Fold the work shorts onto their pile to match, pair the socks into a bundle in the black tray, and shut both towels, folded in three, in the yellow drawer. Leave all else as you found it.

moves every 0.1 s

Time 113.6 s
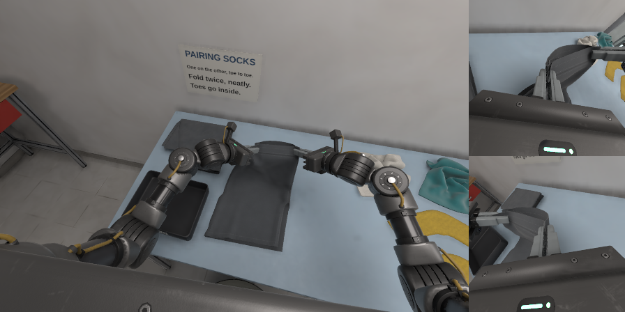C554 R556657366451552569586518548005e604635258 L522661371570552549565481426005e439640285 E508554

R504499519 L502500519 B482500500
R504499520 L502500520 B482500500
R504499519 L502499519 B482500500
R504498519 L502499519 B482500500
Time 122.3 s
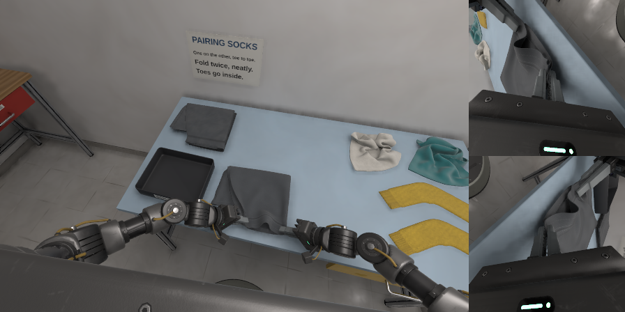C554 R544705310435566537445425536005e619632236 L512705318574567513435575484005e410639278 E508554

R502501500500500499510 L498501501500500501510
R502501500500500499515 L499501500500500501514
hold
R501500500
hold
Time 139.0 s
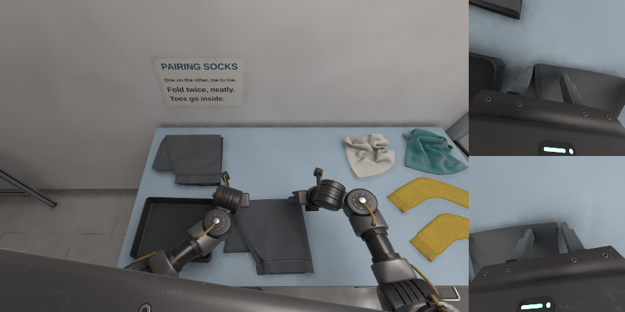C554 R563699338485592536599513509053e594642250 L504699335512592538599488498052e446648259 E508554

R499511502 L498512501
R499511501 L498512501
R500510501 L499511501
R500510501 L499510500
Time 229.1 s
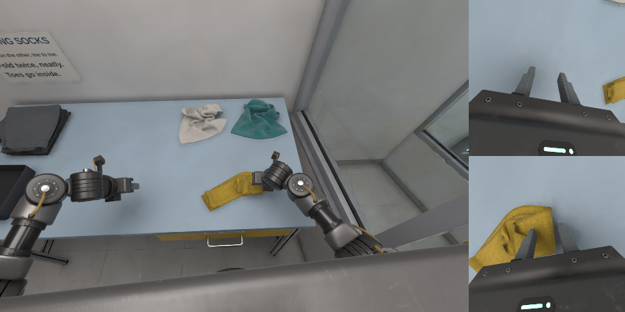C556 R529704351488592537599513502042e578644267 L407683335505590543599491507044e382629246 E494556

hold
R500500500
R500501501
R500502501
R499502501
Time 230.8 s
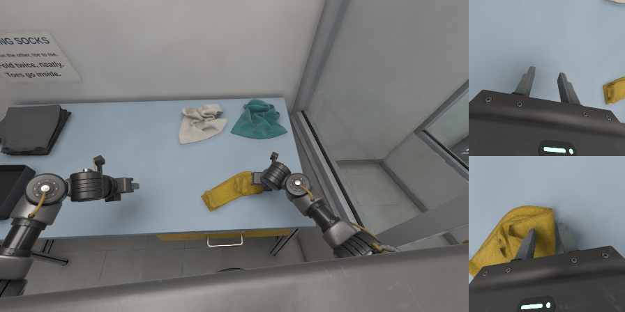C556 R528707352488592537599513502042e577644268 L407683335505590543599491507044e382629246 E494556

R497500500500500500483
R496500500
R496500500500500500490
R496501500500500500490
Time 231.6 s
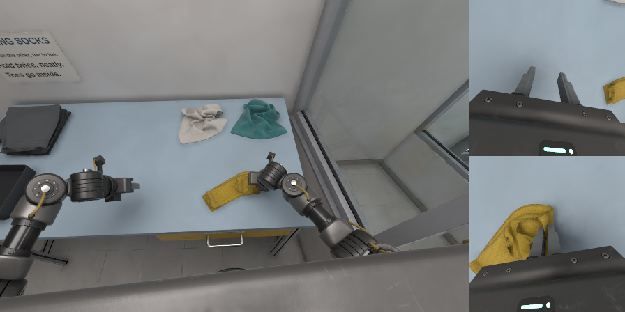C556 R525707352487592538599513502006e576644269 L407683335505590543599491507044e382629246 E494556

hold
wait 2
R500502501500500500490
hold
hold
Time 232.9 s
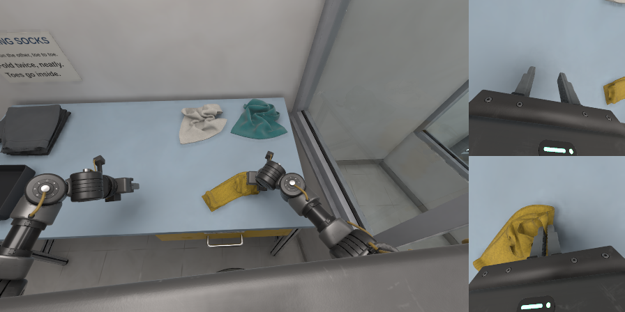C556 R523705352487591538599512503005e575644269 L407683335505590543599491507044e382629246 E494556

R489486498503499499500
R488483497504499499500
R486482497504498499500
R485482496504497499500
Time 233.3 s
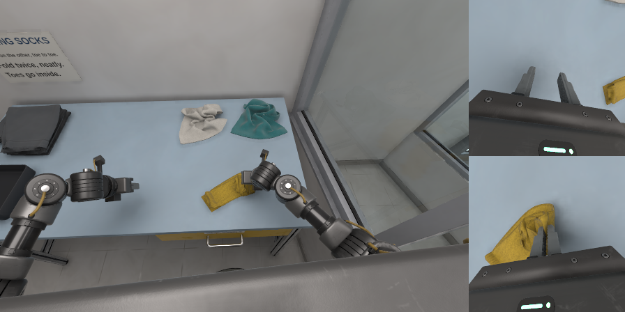C556 R518698351488590543599511505005e576644270 L407683335505590543599491507044e382629246 E494556

R483483496504497498500
R481483495505497497500
R481483496505496496500
R481485496505496494500
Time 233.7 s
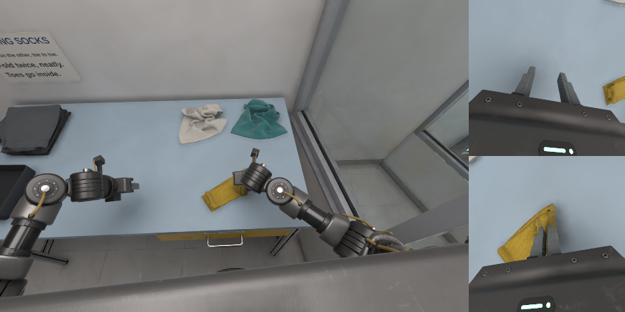C556 R510691349490587548599506511005e578642274 L407683335505590543599491507044e382629246 E494556

R482487495505496493500
R484489495505497492500
R485490496504497492500
R486492496504497493500
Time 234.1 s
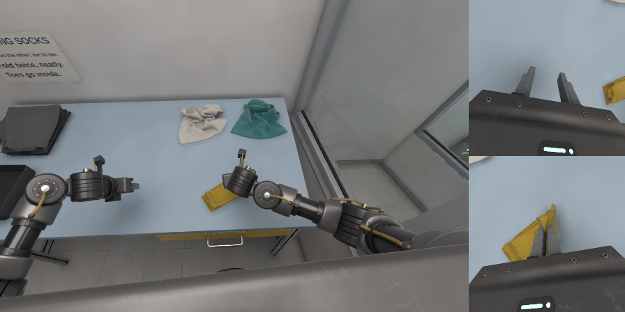C556 R504687347497584554599494515005e577637285 L407683335505590543599492507044e382629246 E494556

R487493496504497493500
R492496497503498495500
R497498499
hold
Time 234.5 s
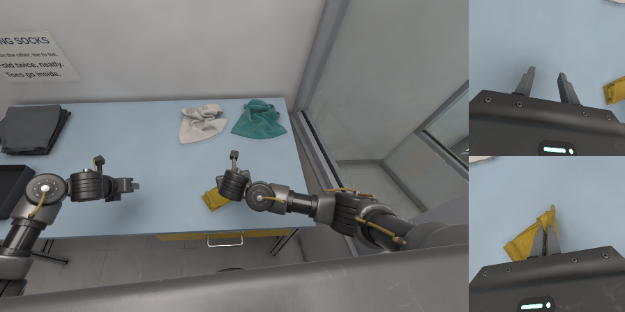C556 R501686346500582557598488517005e575634292 L407683335505590543599491507044e382629246 E494556

hold
hold
hold
hold
hold
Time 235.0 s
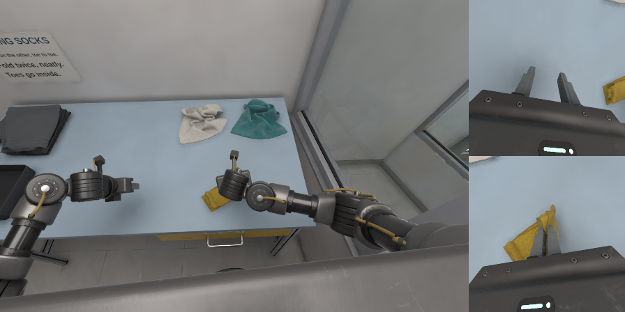C556 R501686346500583556598488517005e575634292 L407683335505590543599491507044e382629246 E494556

Re502496507
Re503493511
Re502492511
Re500493509
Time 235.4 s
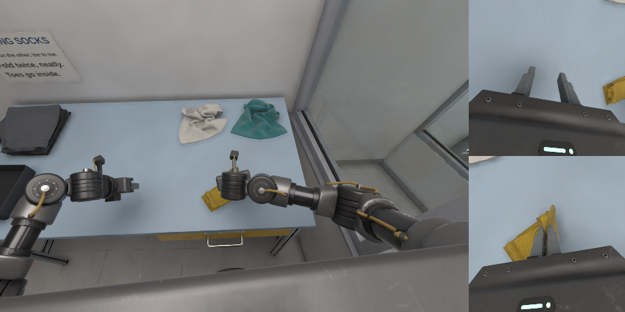C556 R501686346500582557598488517005e576631295 L407683335505590543599492507044e382630246 E494556

Re498493510
Re497493511
Re495492511
Re493491512
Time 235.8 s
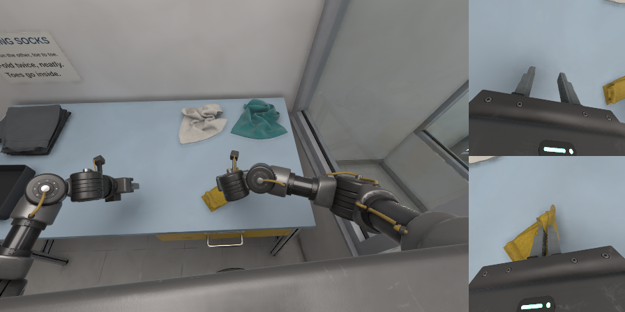C556 R501686346500582557598488517005e575628300 L407683335505590543599491507044e382630246 E494556

Re492489514
Re490488515
Re489486517
Re487484518
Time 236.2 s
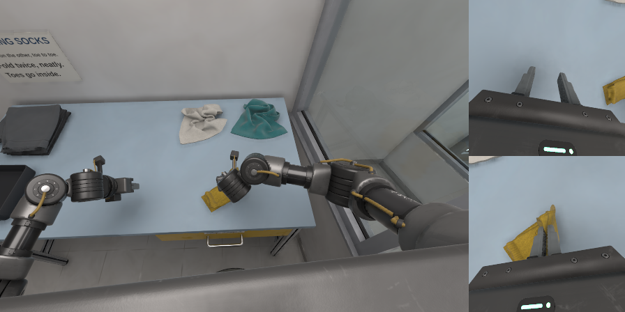C556 R501686346500582557598488517005e571623307 L407683335505590543599491507044e382629246 E494556

Re486482519
R499499500e486481519
R496493498500500501500e491489512
R493486497500499502500e495497504
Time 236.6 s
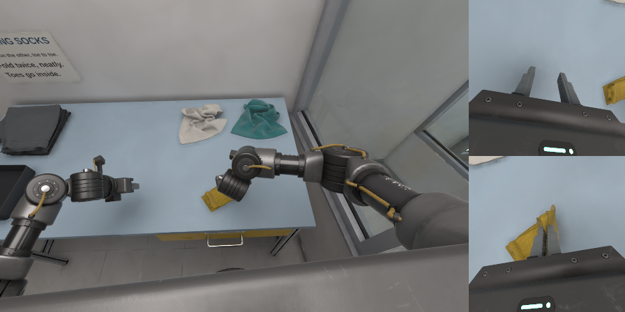C556 R500684346499582557598489518005e567615314 L407683335505590543599491507044e382629246 E494556

R492482496500498503500e500503498
R492480495500497503500e500504496
R492479495500496504500e500504495
R492477496500496504500e499505496
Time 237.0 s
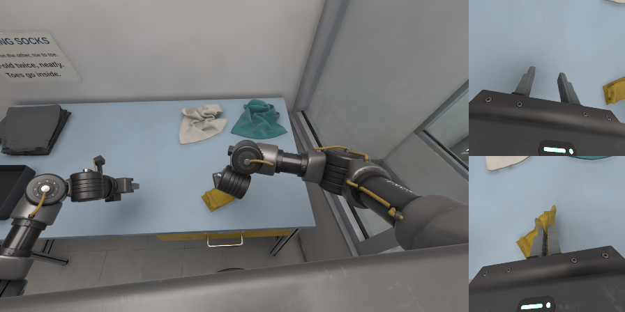C556 R497675344492582557597495522005e567617313 L407683335505590543599491507044e382629246 E494556

R492476496500495504500e498501500
R492473495500494505500e497481516
R494470495500494506500e500461531
R498470494500494506500e506457531
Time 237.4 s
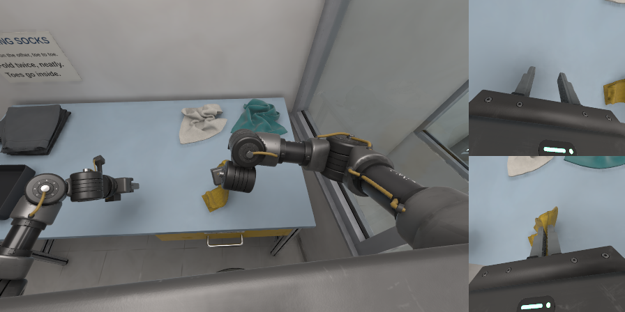C556 R494664342481581556595502530005e566610318 L407683335505590543599491507044e382629246 E494556

R499470494499493506500e512461525
R498470494499492506500e515464521
R499469495499492506500e516463520
R501469497499493506500e518464516
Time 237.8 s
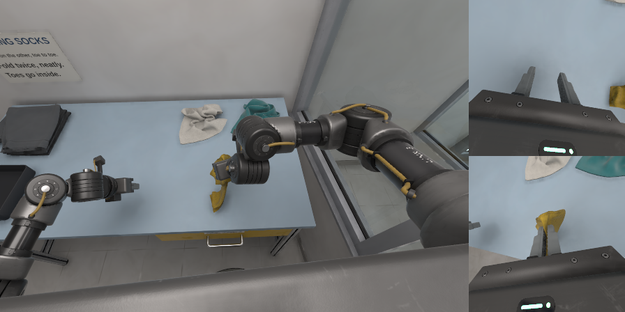C556 R493652340468579553591510539005e571595327 L407683335505590543599491507044e382629246 E494556

R504472499498494505500e521467513
R507473501498495504500e523474508
R511477502498495503500e525482503
R512478503499496503500
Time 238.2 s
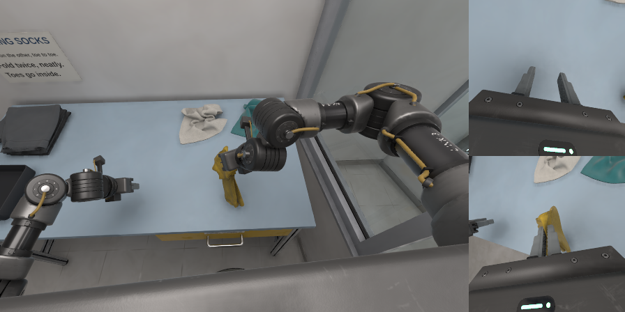C556 R497642340461578549588516545005e580584330 L407683335505590543599491507044e382629246 E494556

R513482504499497503500
R513483504499498502500
R512485504499498502500
R511487504
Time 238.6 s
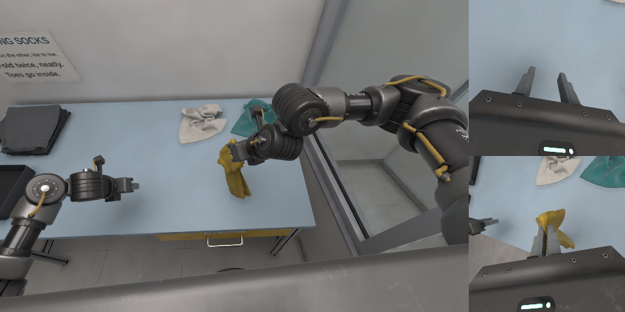C556 R502635342457578546586519548005e589580330 L407683335505590543599491507044e382629246 E494556

R507493502500499501500
R503497501
hold
hold
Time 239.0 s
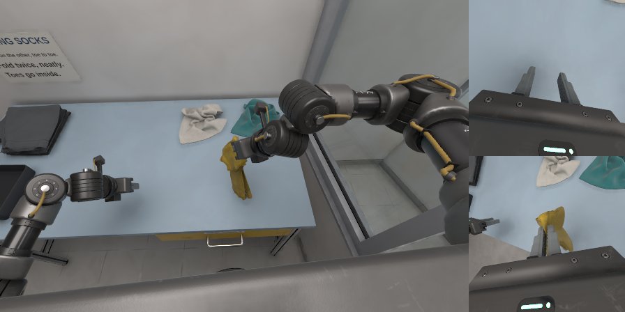C556 R503634343456577546586519548005e592579329 L407682335505590543599491507044e382629246 E494556

hold
hold
hold
hold
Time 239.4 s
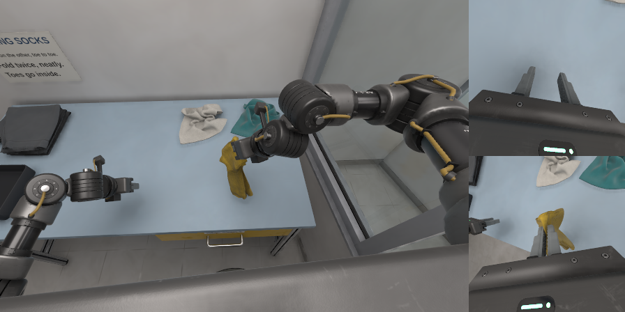C556 R503634343457577546586519548005e592579329 L407683335505590543599491507044e382629246 E494556

hold
hold
hold
hold
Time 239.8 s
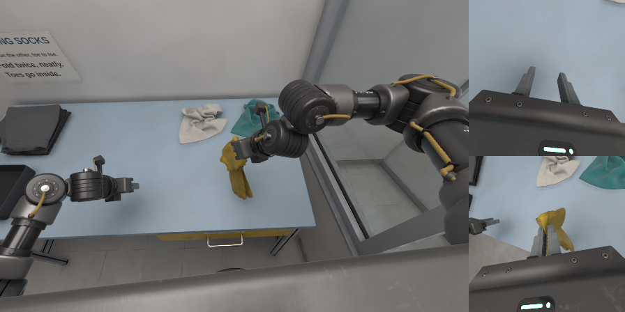C556 R503634343457577546586519548005e592579329 L407683335505590543599491507044e382629246 E494556

B500500501
B500500507
B501500515
B501500524
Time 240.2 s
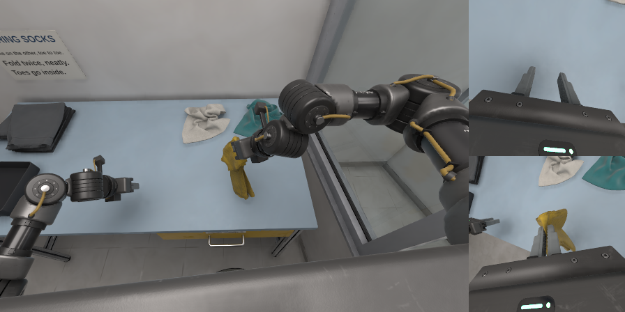C556 R503634343456577546585519548005e592579329 L407682335504590543599492507044e381629246 E494556

B502500532
R498500500500499500500 L498500499 B502500541
B503500548
B503500556
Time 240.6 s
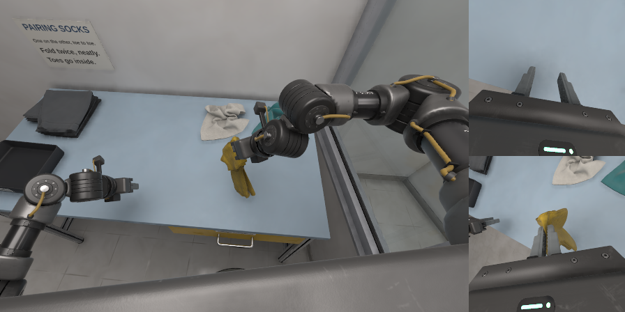C556 R503634343456577546585519549005e592579329 L407682334505590543599492507044e381629246 E494556

B503500562
B503500568
L499500499 B504500572
R499499499 B504500577
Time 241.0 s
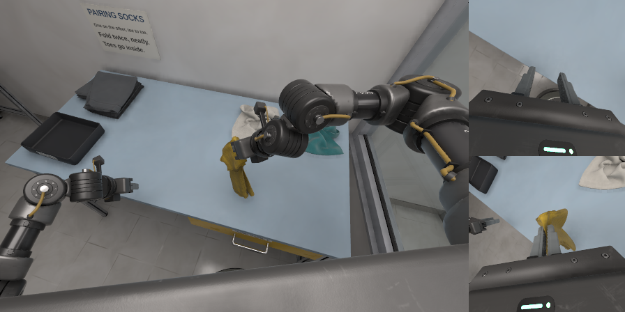C556 R503634343456577546585519549005e595579326 L406682334505590543599491507044e382629249 E494556

B504500582
B505500585
B505500587
R499500500 B505500587
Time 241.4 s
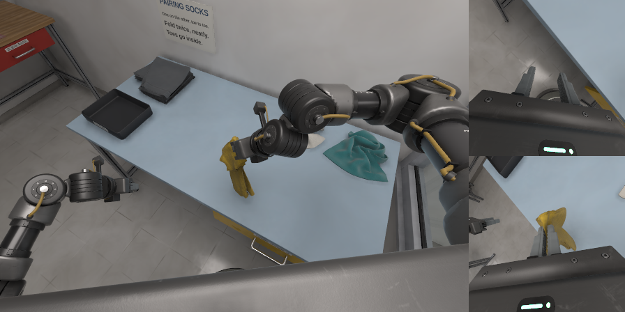C556 R503634342456577546585520549005e596579326 L406683334505590543599491507044e382629250 E494556

B504500589
B505500587
B505500588
B505500586
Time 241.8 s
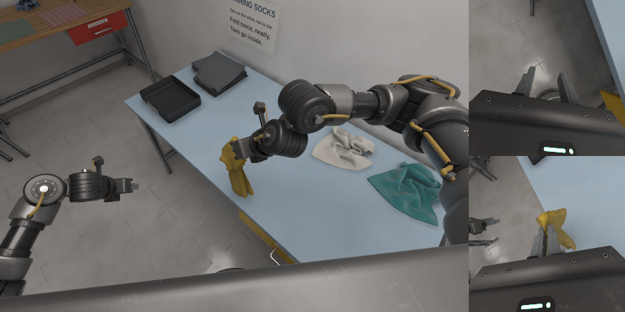C556 R503634343456577546585519549005e595579326 L406682334505590543599491507044e382629249 E494556

B504500581
B504500578
B504500573
R501499499 B504500567
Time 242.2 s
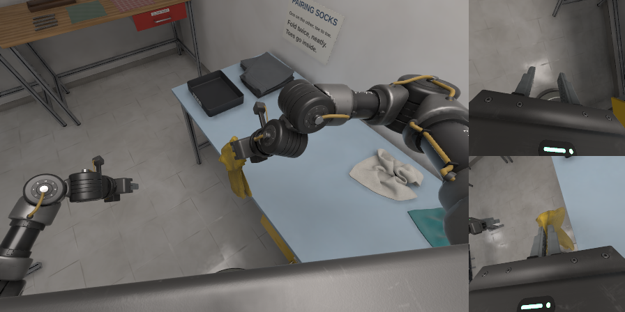C556 R503634343456577546585519549005e595579327 L407683334505590543599491507044e382629249 E494556

B503500562
B503500555
L501500500 B503500547
B503500539
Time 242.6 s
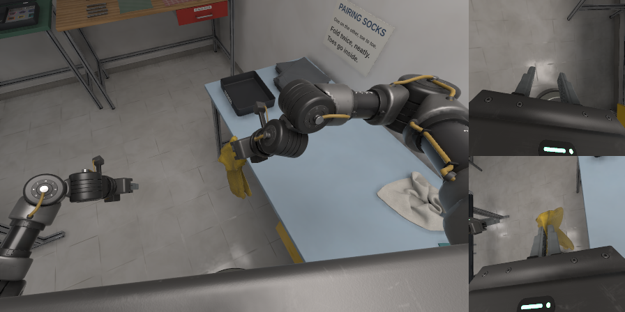C556 R503634343456577546585519549005e592579329 L407683334505590543599491507044e381629246 E494556

R502500500 B502500532
L501499501 B501500524
B501500514
L502499501
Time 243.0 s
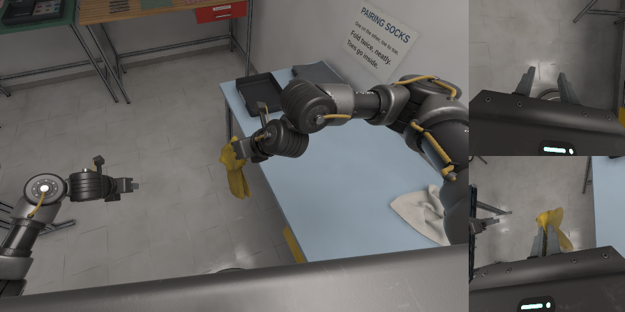C556 R503634343456577546585519549005e593579329 L407682335505590543599491507044e382629246 E494556

B504500501
R501500500 L501500500 B512500500
B522500500
B531500500
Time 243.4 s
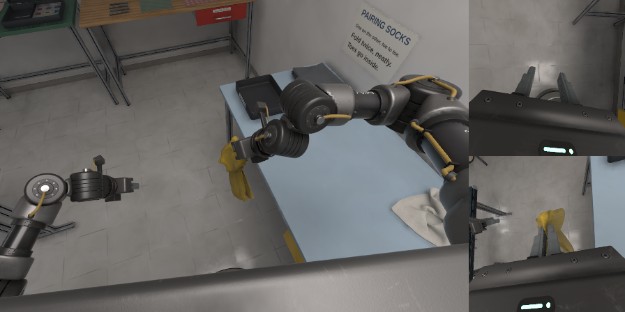C556 R503633343456577546585519549005e592580331 L407682335505590543599491507044e381630248 E494556

B539500501
B547500501
B553500501
B559500501
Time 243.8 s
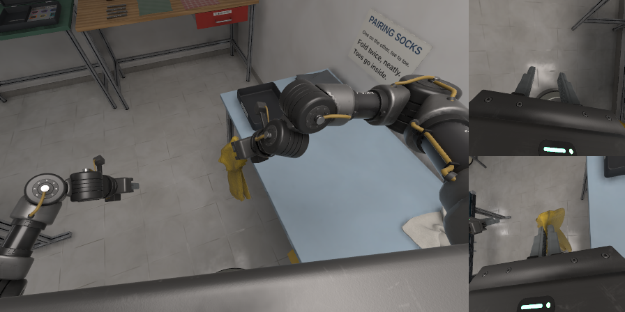C556 R503634343456577546585519549005e593579326 L407682335505590543599491507044e382629244 E494556

B565500501
B569500500
B573500500
B574500500
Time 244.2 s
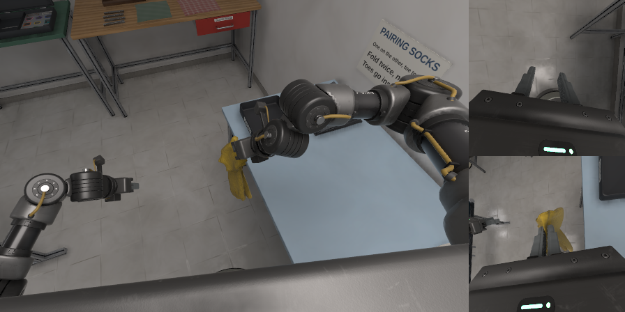C556 R503634342456577546585519549005e593579325 L407683334505590543599491507044e382629242 E494556

B575500500
B574500499
B573500500
B568500500
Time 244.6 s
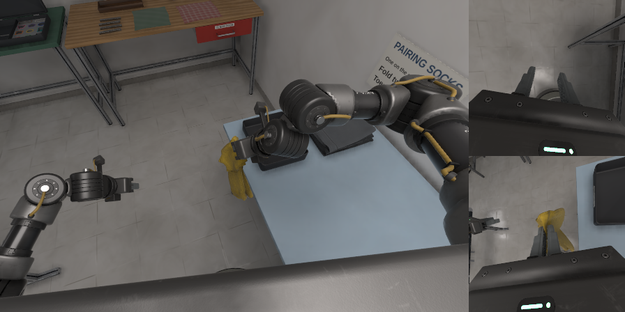C556 R503634342456577546585519549005e593579329 L407683334505590543599491507044e382629246 E494556

B565500500
B560500500
B553500500
B547500500
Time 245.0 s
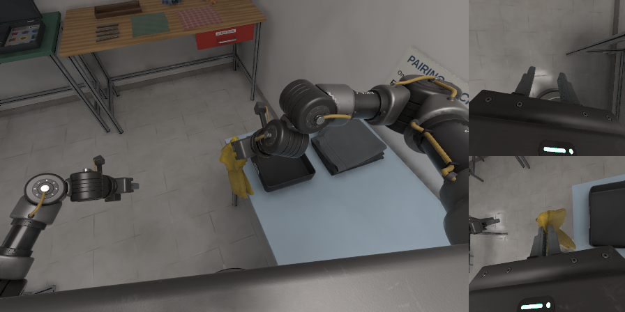C556 R503634342456577546585520549005e593579326 L407683334505590543599491507044e382629243 E494556

B538500500
B529500500
B521500500
B512500499
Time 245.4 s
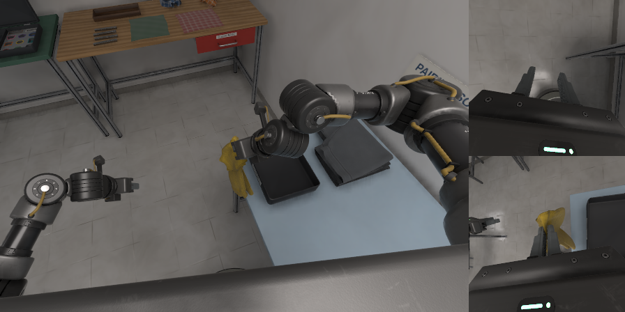C556 R503634342456577546585520549005e593579328 L407683334505590543599491507044e382629245 E494556

hold
hold
hold
hold
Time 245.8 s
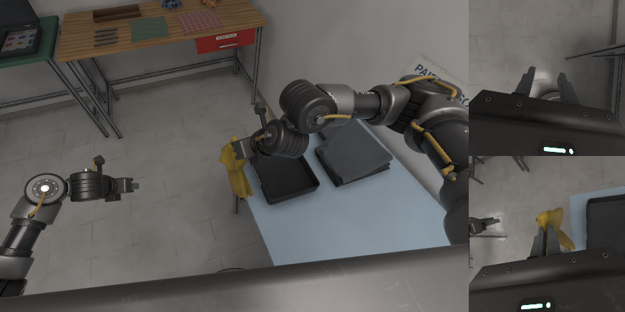C556 R503633343456577546585519549005e593579330 L407682335505590543599491507044e382629247 E494556

hold
hold
hold
hold
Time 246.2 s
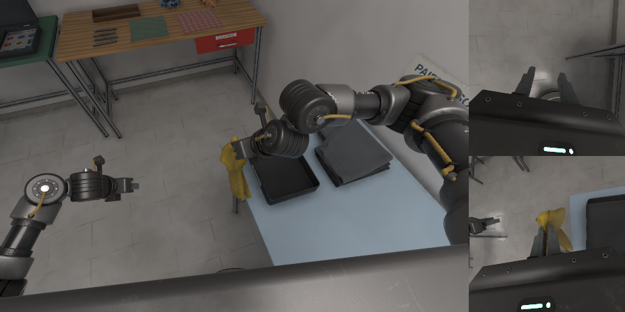C556 R503634342456577546585519549005e593579329 L407683334505590543599491507044e382629246 E494556

hold
hold
hold
hold
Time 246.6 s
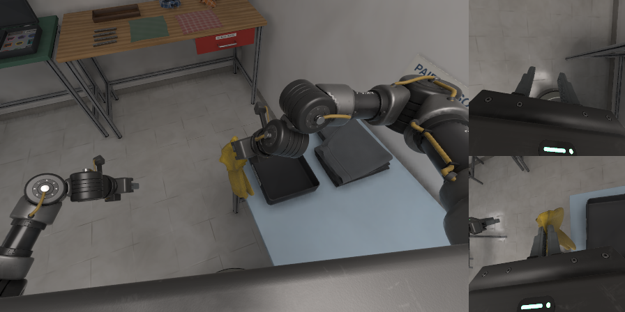C556 R503634343456577546585519549005e593579329 L407682335505590543599491507044e382629246 E494556

hold
hold
hold
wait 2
R507497503
